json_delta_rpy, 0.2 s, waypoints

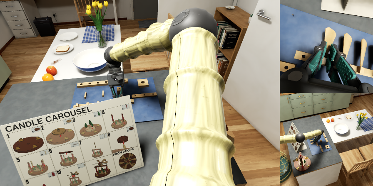R 795 -131 53, -46 -1 -89, -3 100 0, 11. Base. Camera 158 -214 698, 73 -3 -69, -8 -100 -4

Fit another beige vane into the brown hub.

{"arm": {"position": {"x": -0.7, "y": -0.5, "z": 20.6}, "rotation": {"roll": -0.1, "pitch": -0.1, "yaw": -0.1}, "grip": 0.08}, "base": {"forward": 0.0, "left": 0.1, "turn_left": 0.0}}
